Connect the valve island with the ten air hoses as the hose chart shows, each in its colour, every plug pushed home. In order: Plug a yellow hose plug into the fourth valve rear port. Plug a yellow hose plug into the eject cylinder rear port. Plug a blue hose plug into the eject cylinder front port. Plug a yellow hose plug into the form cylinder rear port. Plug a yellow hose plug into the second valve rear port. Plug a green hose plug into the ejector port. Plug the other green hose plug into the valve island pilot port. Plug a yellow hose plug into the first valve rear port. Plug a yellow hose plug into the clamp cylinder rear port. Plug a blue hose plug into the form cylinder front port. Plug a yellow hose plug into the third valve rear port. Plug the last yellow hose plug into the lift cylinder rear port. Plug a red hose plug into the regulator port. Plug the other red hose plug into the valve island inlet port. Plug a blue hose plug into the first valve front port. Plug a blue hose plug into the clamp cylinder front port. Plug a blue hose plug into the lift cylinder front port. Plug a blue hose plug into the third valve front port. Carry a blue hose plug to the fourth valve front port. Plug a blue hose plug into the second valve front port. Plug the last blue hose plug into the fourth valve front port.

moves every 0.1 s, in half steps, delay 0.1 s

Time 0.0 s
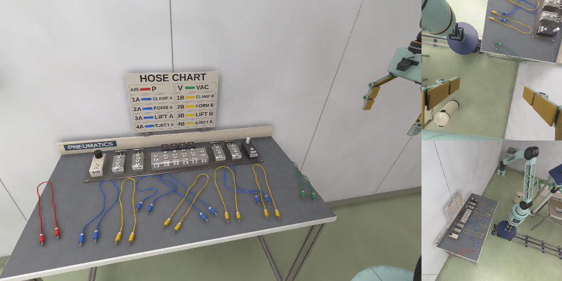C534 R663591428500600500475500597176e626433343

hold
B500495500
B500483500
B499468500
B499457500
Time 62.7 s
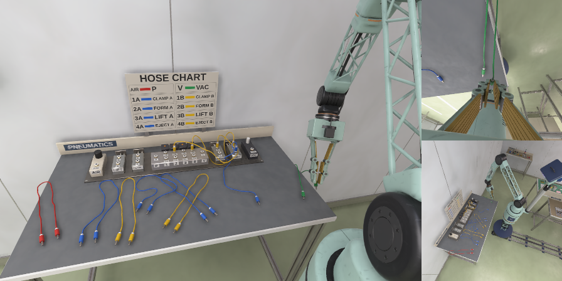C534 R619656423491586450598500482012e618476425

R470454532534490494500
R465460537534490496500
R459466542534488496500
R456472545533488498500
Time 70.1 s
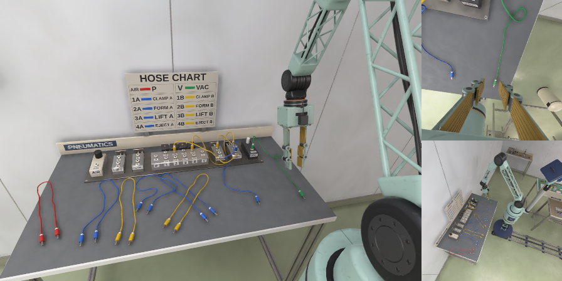C534 R598649435513591462596497527045e589465417

R525542473461500491500
R522548478461500491500
R514546483465498492500
R509540490473498494500
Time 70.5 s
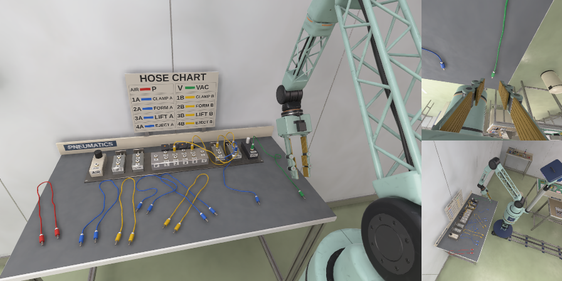C534 R604658429517576438597499526045e590485434

R503528495481498493500
R502518499489498495500
R500510498
hold
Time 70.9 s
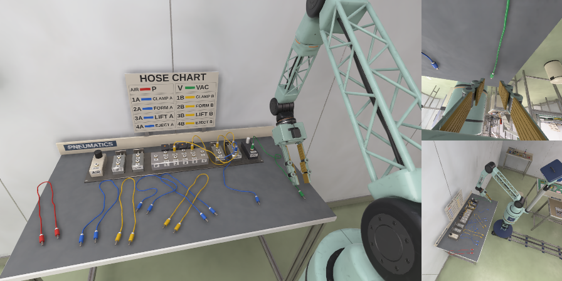C534 R605664428521565427596500527045e589501444

R500500500500500500500
hold
hold
R503516486500504500478
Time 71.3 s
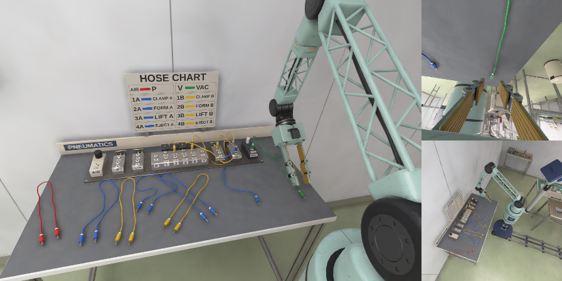C534 R606665428521564426596500527045e589501445

R508530475500510500500
R509534478500510502500
R506530485501506502500
R500522492
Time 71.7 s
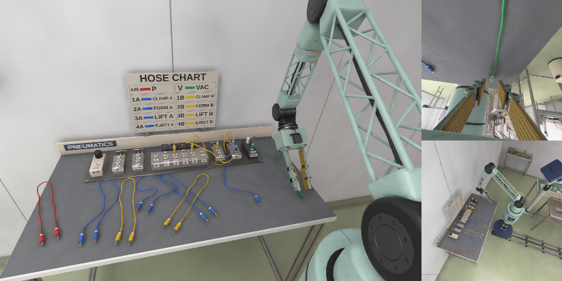C534 R607670424517564425597500522031e592505446

R499512498
R500506502
hold
R500500500
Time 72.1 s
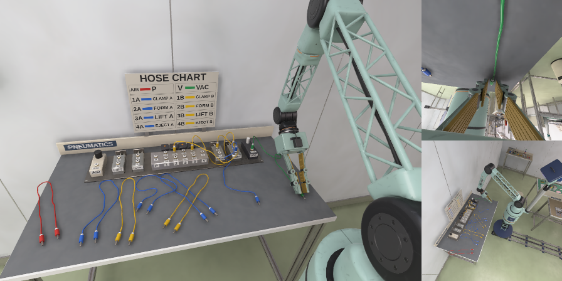C534 R607673423516564425598500521023e593507448

R500498500500500500477
R500500500
hold
hold
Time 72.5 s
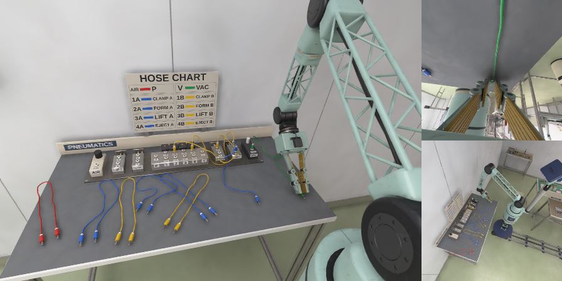C534 R607673423516564425598500521014e593507448

hold
hold
R500484500506504501500
R498462500514506501500
R496444501522508503500
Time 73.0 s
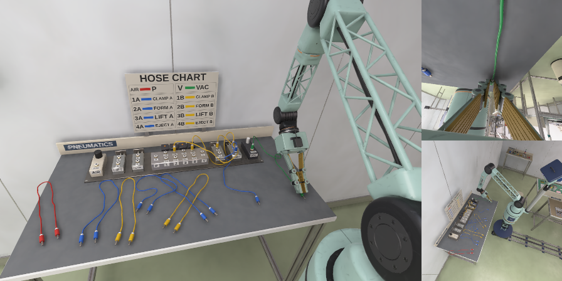C534 R607672423515565426598500521012e594505447

R491436504528510504500
R484430508532510505500
R474430512532510505500
R461436518532506505500
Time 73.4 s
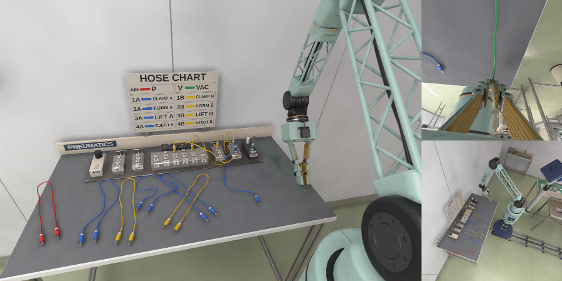C534 R605659424509580440599499514012e596481432

R447444525534504506500
R433454530536502506500
R422464533535500508500
R413476537535498508500
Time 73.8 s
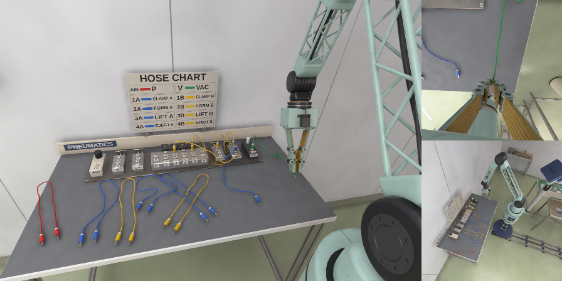C534 R593646429505593463599499512012e590460413

R406484542535498508500
R404488543535496510500
R404488541534496512500
R404488541534496512500
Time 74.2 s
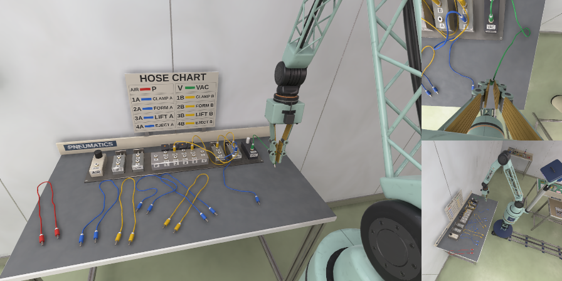C534 R573642437502599488599500514012e578450400

R402490541534496512500
R402490543534496512500
R402488543535496510500
R402488541533496510500
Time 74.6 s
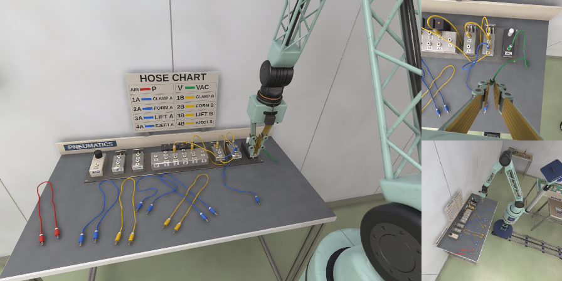C534 R552640446496599512599502517012e567447393

R400486542533496510500
R393480545531496507500
R389484542531496507500
R397494544531496507500
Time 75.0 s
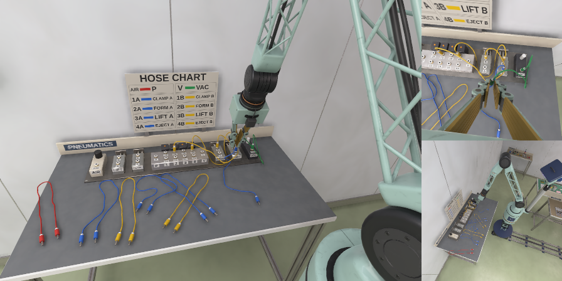C534 R531637455490593534598503521012e555447389

R399500544531496509500
R404518541529496507500
R413542537527496506500
R434562528524498504500
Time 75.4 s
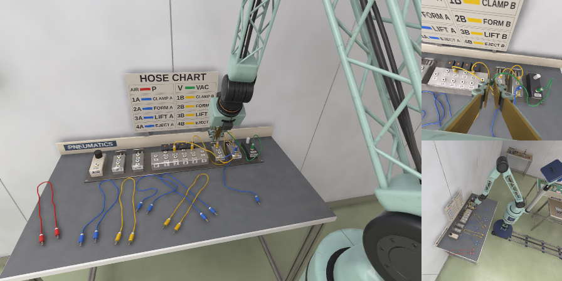C534 R512636462486585551597503522012e539453390

R457574517518500500500
R478564507513500499500
R493544503507500497500
R500524500
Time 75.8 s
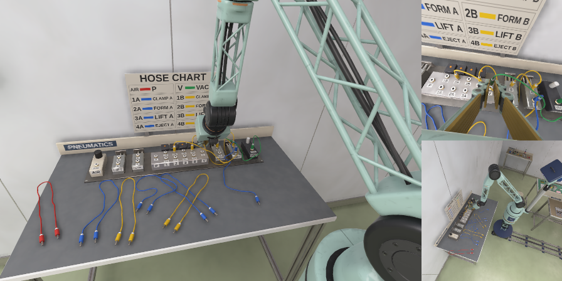C534 R499650468485576563597500523012e523469400

R498516500
hold
hold
hold
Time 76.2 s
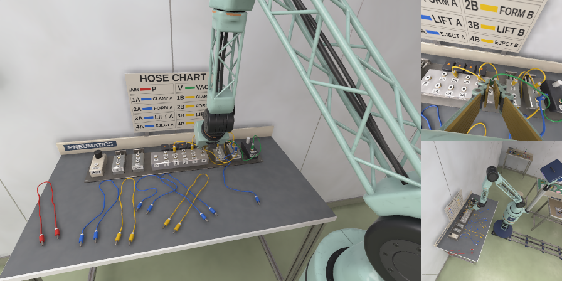C534 R499654468486576564597499523012e520473402

R500502500
hold
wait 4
R500506502
R501514502502500500500
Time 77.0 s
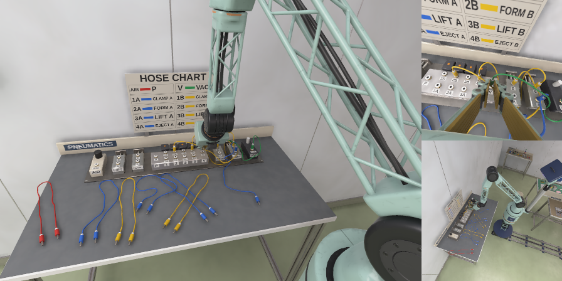C534 R499654468486576564597499523012e520473402

R501520502
R500520500
hold
hold
